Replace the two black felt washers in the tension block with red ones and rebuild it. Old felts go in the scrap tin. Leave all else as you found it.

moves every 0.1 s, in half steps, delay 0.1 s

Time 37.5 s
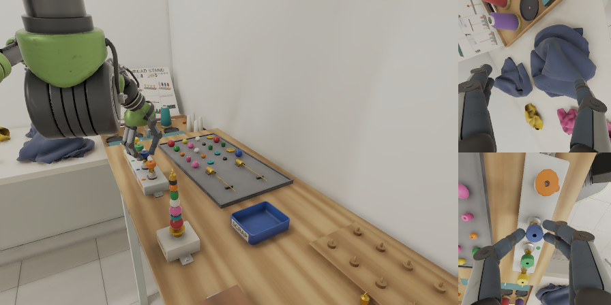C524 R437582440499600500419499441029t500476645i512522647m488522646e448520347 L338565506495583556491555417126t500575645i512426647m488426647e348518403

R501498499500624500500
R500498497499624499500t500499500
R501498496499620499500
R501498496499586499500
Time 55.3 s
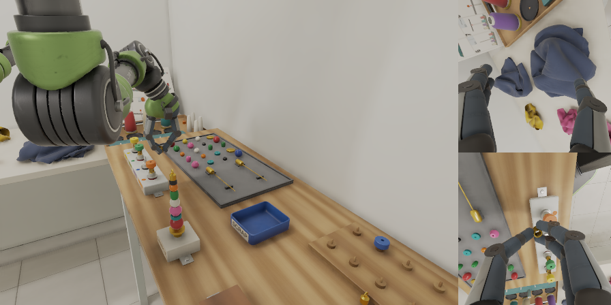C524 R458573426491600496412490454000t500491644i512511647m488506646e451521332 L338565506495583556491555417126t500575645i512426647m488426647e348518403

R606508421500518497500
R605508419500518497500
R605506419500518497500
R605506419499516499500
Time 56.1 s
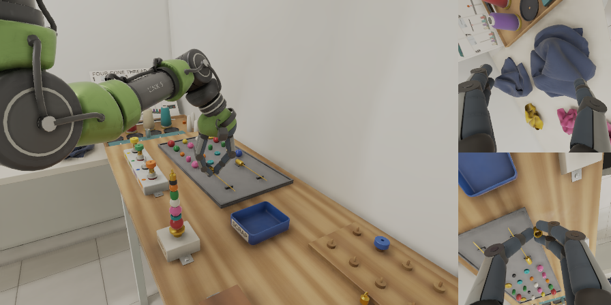C524 R495576399491600498404490474000t500492644i512511647m488506646e441519320 L338565506495583556491555417126t500575645i512426647m488426647e348518403

R608506422499518499500
R608506422499518499500
R609506420499518499500
R608508419500516497500
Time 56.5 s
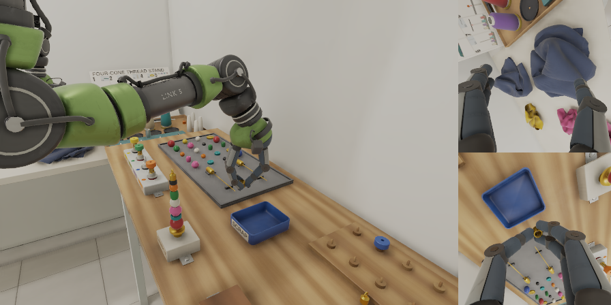C524 R514577385490600499402490485000t500492644i512511647m488506646e439519326 L338565506495583556491555417126t500575645i512426647m488426647e348518403

R608508419500516497500
R606506421499516499500
R608506422499518499500
R608506422499518499500
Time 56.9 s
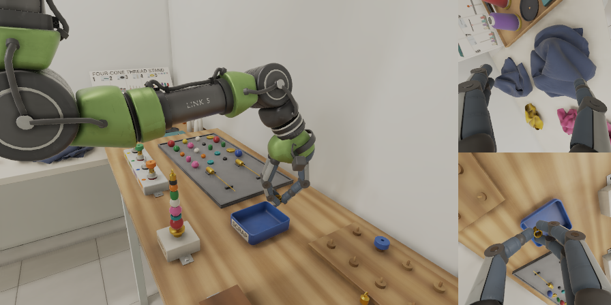C524 R532578372490600500401490495000t500492644i512511647m488506646e445520333 L338565506495583556491555417126t500575645i512426647m488426647e348518403

R609506420499518499500
R606506421499516499500
R598514427499516499500
R583522435499514499500
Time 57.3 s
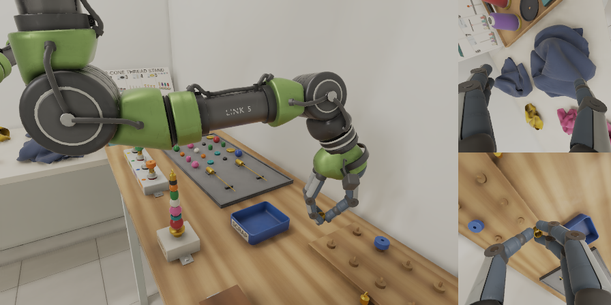C524 R551580358490600501401490505000t500492644i512511647m488506646e457520337 L338565506495583556491555417126t500575645i512426647m488426647e348518403

R556530456
R531530474500506497500
R511522491
R501510496
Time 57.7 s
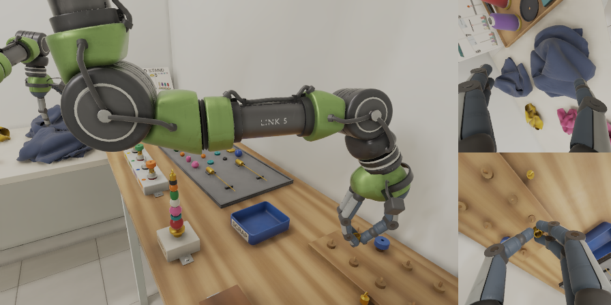C524 R561585351491600501401491511000t500492644i512511647m488506646e464520338 L338565506495583556491555417126t500575645i512426647m488426647e348518403

R499502499500500500500
hold
R499498499
R499500499
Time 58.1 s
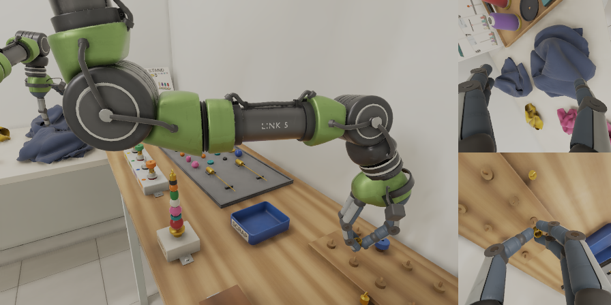C524 R561586351491600501401491511000t500492644i512511647m488506646e464520338 L338565506495583556491555417126t500575645i512426647m488426647e348518403

R500508497
R500518497
R501526499
R501530499
